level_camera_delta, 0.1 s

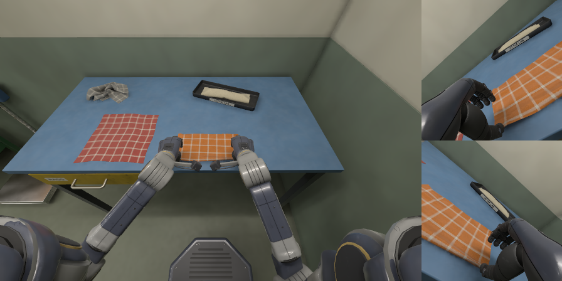R 98 544 364, 0 95 32, -1 -32 95, 43, tips 15 18 125, 21 76 126, 4 76 125, -13 76 122, -28 78 110. L -129 542 360, 0 95 32, 1 32 -95, 44, tips 15 -18 124, 21 -76 125, 4 -77 126, -13 -77 122, -27 -79 109. Base. Head 0 52. Camera 1463, 0 79 61, 100 0 0

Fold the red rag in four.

R496485520491501500505t500497500i500503500m500503500r500503500l500503500 L494487519491501500504t500501500i500499500m500498500r500498500l500499500 B500500500
